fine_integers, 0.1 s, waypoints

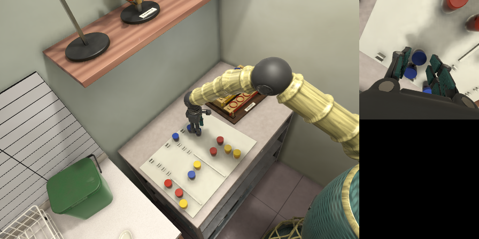R 837 -93 80, 0 0 -100, -38 93 0, 48. Base. Camera 274 438 1123, 51 -38 -77, -74 -65 -16
83711,-9327,8016,5996,-30786,9,4843,0,0,0

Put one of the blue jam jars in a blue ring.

83791,-9271,5635,6045,-30818,67,4843,7,1,0
